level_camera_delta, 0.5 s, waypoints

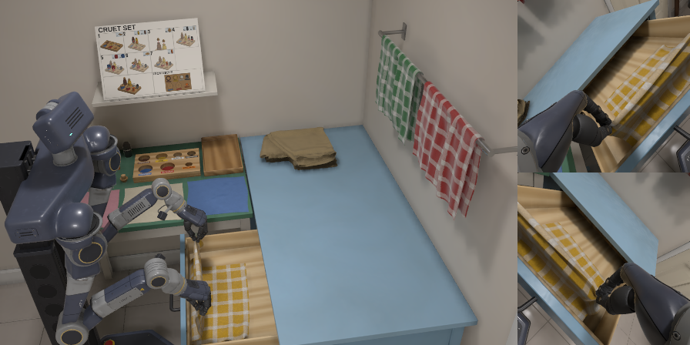R -250 1311 1158, -2 100 0, 93 2 38, 0, tips 16 42 124, 23 50 126, 8 51 127, -13 47 122, -28 49 110. L -285 1301 1475, -2 100 0, -99 -2 14, 0, tips 15 -37 124, 21 -50 125, 8 -48 125, -12 -47 122, -28 -49 109. Base. Camera 2117, -3 57 82, 100 4 0

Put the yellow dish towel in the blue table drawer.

R609593507497521511500t504536479i495477488m497487493l500501500 L624597510500483506500t505463481i498522489m498509495r500500500l500499500
